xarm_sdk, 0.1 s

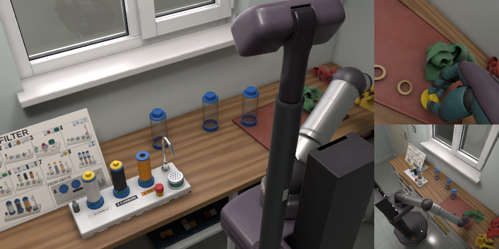R 433 -563 840, -1 0 -100, 100 -1 -1, 10, tips 15 33 125, 24 57 126, 7 59 126, -10 40 60, -21 40 54. Base. Camera -507 595 1868, 70 -37 -61, -49 -87 -4
arm.set_servo_cartesian([433.2, -563.3, 839.6, -179.6, 0.0, 89.3])
arm.set_gripper_position(89)
arm.move_thumb(15.2, 32.9, 124.6)
arm.move_index(23.6, 57.3, 125.5)
arm.move_middle(6.8, 58.8, 125.6)
arm.move_ring(-9.9, 40.4, 60.2)
arm.move_little(-21.1, 39.9, 54.4)
base.move(0.0, 0.0, 0.0)

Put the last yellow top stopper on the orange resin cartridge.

arm.set_servo_cartesian([433.4, -563.3, 842.0, -179.6, 0.0, 89.3])
arm.set_gripper_position(0)
arm.move_thumb(15.9, 42.2, 121.6)
arm.move_index(22.8, 53.4, 124.4)
arm.move_middle(6.1, 53.3, 123.5)
arm.move_ring(-10.0, 40.9, 57.5)
arm.move_little(-21.1, 40.5, 52.4)
base.move(0.0, -0.1, 0.0)
